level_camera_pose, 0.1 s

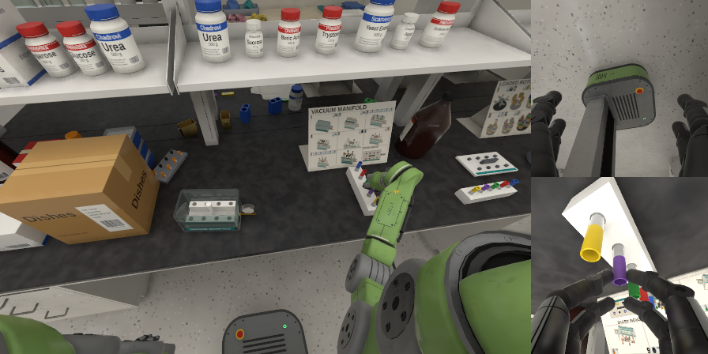R 450 674 493, 20 84 51, -93 0 37, 12, tips 18 -13 147, 18 15 147, -18 12 146, -18 -13 146. L -440 988 -71, 29 96 -3, 12 0 99, 126, tips 18 74 147, 18 -74 147, -18 -74 147, -18 74 147. Base. Head -8 51. Camera 1683, 0 78 62, 100 0 0
R612668373520584551407500537012t500500500i500500500m500500500r500500500 L390747232529596497512500599126t500500500i500500500m500500500r500500500 B500500500 E500500

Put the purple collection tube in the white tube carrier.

R612668373520584551407500537015t500498500i500501500m500496500r500504500
